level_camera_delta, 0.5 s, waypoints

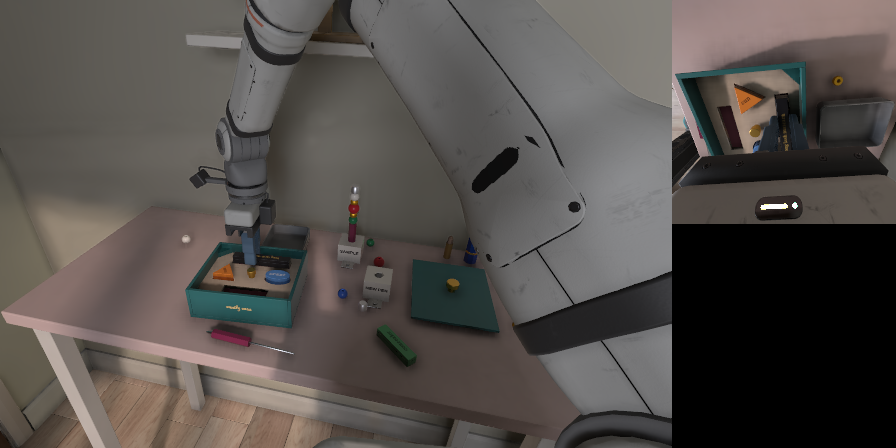R -142 409 582, -1 100 0, 12 0 99, 15. Base. Camera 468, 2 50 87, 100 -4 0

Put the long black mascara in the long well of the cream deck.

R500505500500501500507 B500500500
